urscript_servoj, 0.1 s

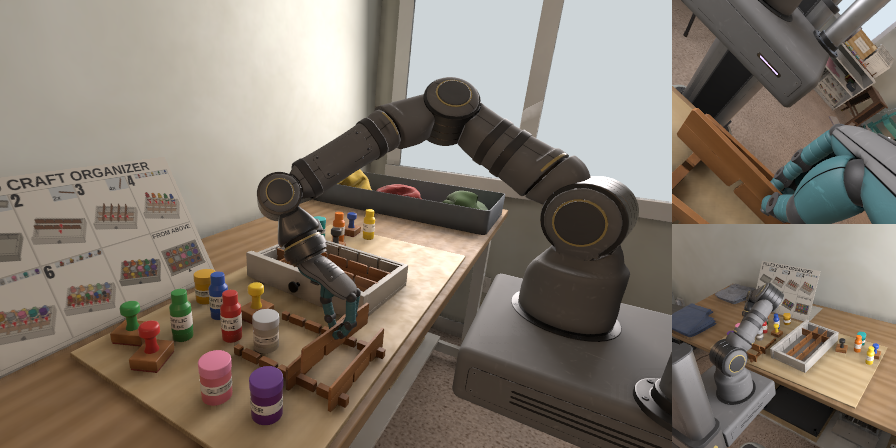R joints 13 56 57 92 -19 82 -128, 350 202 83, 0 0 -100, -100 7 0, 0, tips 12 33 104, 16 45 105, 3 45 105. Torso joints 507. Base. Camera 100 642 421, 48 -81 -32, -85 -52 4
servoj([0.2273, 0.9820, 0.9981, 1.6041, -0.3390, 1.4382, -2.2311])
rq_move(255)
set_thumb([0.012, 0.033, 0.104])
set_index([0.016, 0.045, 0.105])
set_middle([0.003, 0.045, 0.105])
set_torso([0.507])
set_base([0.000, 0.000, 0.0000])

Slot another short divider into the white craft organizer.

servoj([0.3352, 0.9140, 1.0143, 1.6464, -0.2453, 1.3820, -2.1342])
set_thumb([0.014, 0.049, 0.098])
set_index([0.016, 0.035, 0.100])
set_middle([0.003, 0.040, 0.104])
